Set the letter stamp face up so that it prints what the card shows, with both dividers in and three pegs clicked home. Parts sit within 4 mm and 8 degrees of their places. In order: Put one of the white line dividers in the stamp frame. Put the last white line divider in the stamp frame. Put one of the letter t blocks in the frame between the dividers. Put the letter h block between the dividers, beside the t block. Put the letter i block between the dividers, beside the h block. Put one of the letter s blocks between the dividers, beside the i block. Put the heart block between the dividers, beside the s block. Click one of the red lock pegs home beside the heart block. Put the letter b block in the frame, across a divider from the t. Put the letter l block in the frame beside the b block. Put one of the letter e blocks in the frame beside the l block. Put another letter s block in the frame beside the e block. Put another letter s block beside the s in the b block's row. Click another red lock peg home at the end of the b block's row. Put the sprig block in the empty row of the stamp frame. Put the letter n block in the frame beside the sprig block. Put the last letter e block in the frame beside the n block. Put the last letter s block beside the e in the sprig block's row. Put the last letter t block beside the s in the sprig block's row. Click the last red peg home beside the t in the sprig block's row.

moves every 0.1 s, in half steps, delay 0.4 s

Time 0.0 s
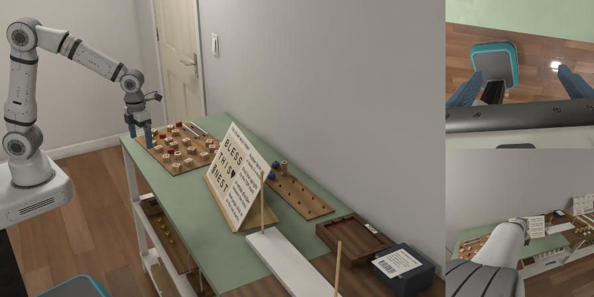C528 R409686629500600501561501421110e328583631

hold
R495468485500506500500
R491416459500514500500
R480390422500528500500
R470404392500538500500
R467442374500544500500
R466474368498546500500
R466494368498548502500
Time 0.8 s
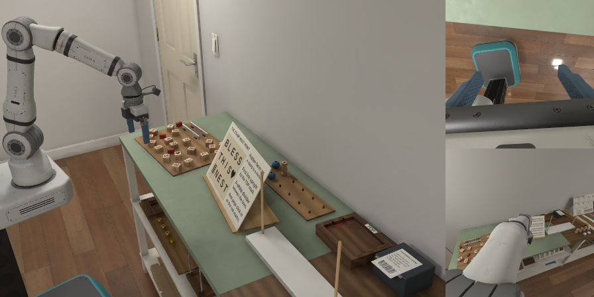C528 R408675623500600501556501417110e324583630

R466502368498548502500
R468504368498548500500
R466502368498546500500
R466502368498546500500
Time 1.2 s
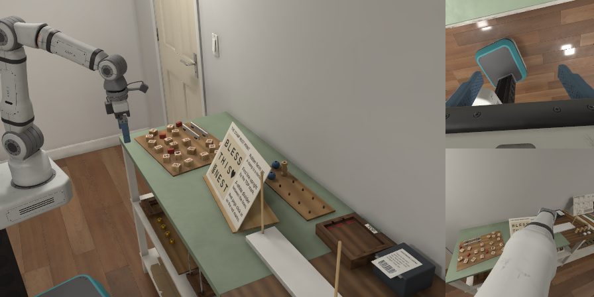C528 R402665599501600501528501404110e317581627

R468502366498546500500
R466502366498548500500
R466502368498548500500
R466502368500548500500
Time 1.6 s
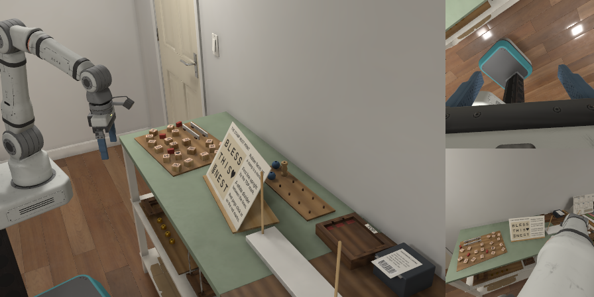C528 R395665573500600501496501400110e319582621

R468502368500546500500
R466502368498546502500
R466502368498546502500
R466500368498548500500
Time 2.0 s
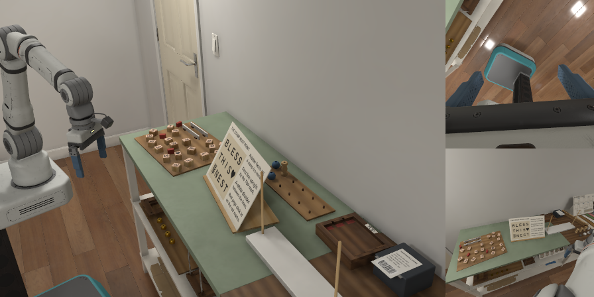C528 R388665546501600500464501407110e323585611

R466494368498548500500
R472490387498540500500
R479490414498530500500
R487492450498518500500
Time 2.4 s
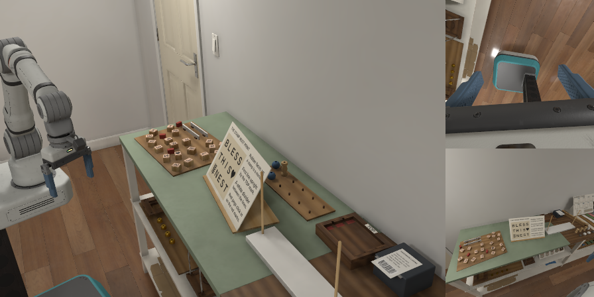C528 R382665520500600501436501423110e327591596

R494496479
hold
hold
hold
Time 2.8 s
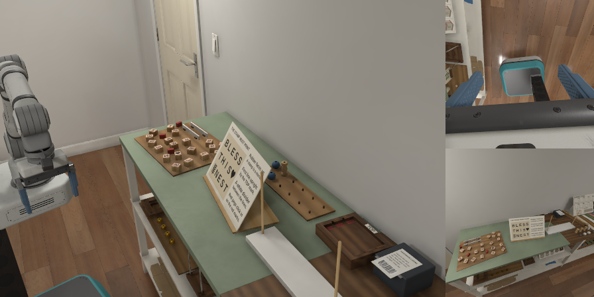C528 R376663499500600500418500442110e330600580

hold
B500500502
B500500506
B500500513
B500500523
R502500502 B500500533
